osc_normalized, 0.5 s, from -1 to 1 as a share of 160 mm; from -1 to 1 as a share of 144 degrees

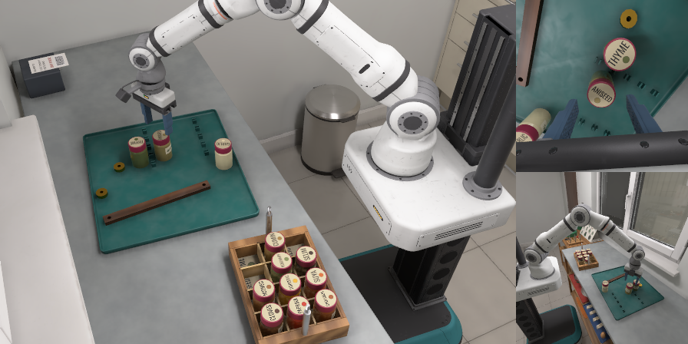R 605 -320 124, 0 0 -100, 55 -83 0, 64. Base. Camera 714 812 1071, -23 -66 -71, -95 32 0

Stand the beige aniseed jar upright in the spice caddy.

[0.003, 0.006, -0.257, 0.000, 0.000, 0.000, -0.17, 0.000, 0.000, 0.000]
